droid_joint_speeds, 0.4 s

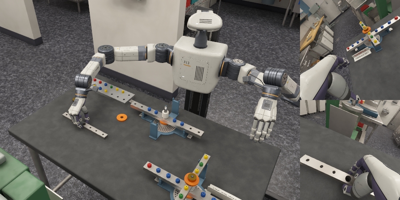R joints 89 65 -86 79 87 -52 31, 665 -411 15, 6 31 -95, 98 -18 1, 15, tips 16 25 124, 15 66 126, 6 44 74, -10 40 66, -22 39 59. L joints 95 64 -57 95 77 -95 27, 557 383 212, 0 0 -100, -100 0 0, 96, tips 15 12 123, 21 -106 124, 4 -106 125, -13 -107 122, -28 -104 102. Torso joints 545. Base. Camera 1465 308 971, -73 -32 -61, -41 91 2

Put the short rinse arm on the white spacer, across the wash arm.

[0.00, 0.00, 0.00, 0.00, 0.00, 0.00, 0.00, 1.00, 0.004, 0.042, -0.013, 0.007, -0.045, -0.018, 0.000, 0.000, -0.003, 0.000, 0.001, -0.003, 0.002, 0.000, -0.004, 0.00, 0.00, 0.00, 0.00, 0.00, 0.00, 0.00, 0.00, 0.000, 0.000, 0.000, 0.000, 0.000, 0.000, 0.000, 0.000, 0.000, 0.000, 0.000, 0.000, 0.000, 0.000, 0.000, 0.000, 0.000, 0.000, 0.000]
